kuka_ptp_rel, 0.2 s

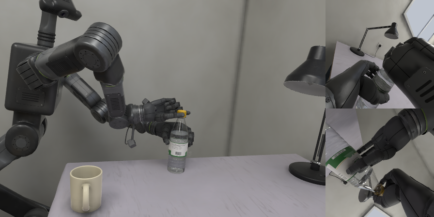R joints -50 129 18 130 -28 -92 40, 526 -361 207, 66 -72 21, 73 68 0, 13, tips 15 27 125, 15 66 126, 6 43 74, -10 40 66, -21 39 60. L joints 55 -15 -63 60 -165 8 -88, 520 -350 112, -9 -97 -21, -97 13 -21, 62, tips 16 -7 125, 21 -87 125, 4 -81 126, -12 -79 122, -27 -74 109. Torso joints 193. Camera 223 -1197 407, 26 94 -21, 97 -25 6

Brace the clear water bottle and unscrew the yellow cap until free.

R: GRIP(11.0)
R: SET_thumb({thumb_x 0.0, thumb_y -4.1, thumb_z -0.9})
R: SET_index({index_x 0.1, index_y -3.9, index_z 0.0})
L: PTP_REL {A1 0.04, A2 -0.05, A3 -0.07, A4 -0.32, A5 0.05, A6 -0.26, A7 0.00}
L: GRIP(44.1)
L: SET_thumb({thumb_x 0.3, thumb_y -15.9, thumb_z -1.0})
L: SET_index({index_x 0.0, index_y 9.9, index_z 0.0})
L: SET_middle({middle_x 0.0, middle_y 1.4, middle_z -0.8})
L: SET_ring({ring_x 0.0, ring_y -1.4, ring_z 0.0})
L: SET_little({little_x 0.0, little_y -8.7, little_z 0.0})
